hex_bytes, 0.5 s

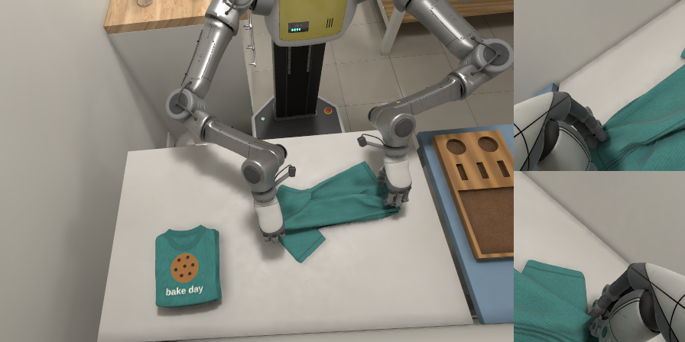R -15 896 247, 0 100 0, 18 0 -98, 0, tips 19 50 131, 25 61 135, 7 57 134, -11 54 132. L 321 898 359, 0 100 0, -20 0 98, 41, tips 14 -22 134, 24 -79 135, 6 -79 135, -11 -80 131. Base. Camera 938, -7 89 44, 100 8 0

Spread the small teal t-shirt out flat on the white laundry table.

800800800800800800FFF80080080080080080080080080080080080081780F8B77F781C7E49B6800800800800800800800800800800800800800800800
